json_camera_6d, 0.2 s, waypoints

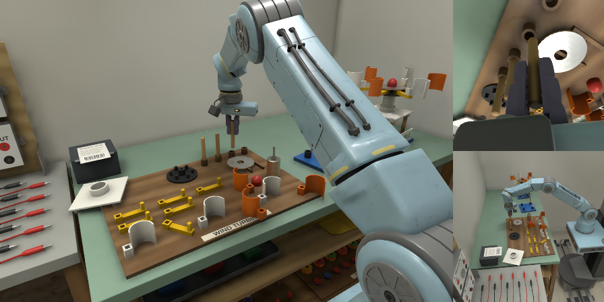R 14 -64 895, 2 91 42, 96 10 -27, 10. Base. Camera 417, -3 -91 -42
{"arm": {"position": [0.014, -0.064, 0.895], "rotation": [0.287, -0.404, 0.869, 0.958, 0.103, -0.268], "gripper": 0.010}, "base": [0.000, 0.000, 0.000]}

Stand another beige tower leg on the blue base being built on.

{"arm": {"position": [0.049, -0.074, 0.877], "rotation": [0.301, -0.402, 0.865, 0.953, 0.108, -0.281], "gripper": 0.006}, "base": [0.000, 0.000, 0.000]}
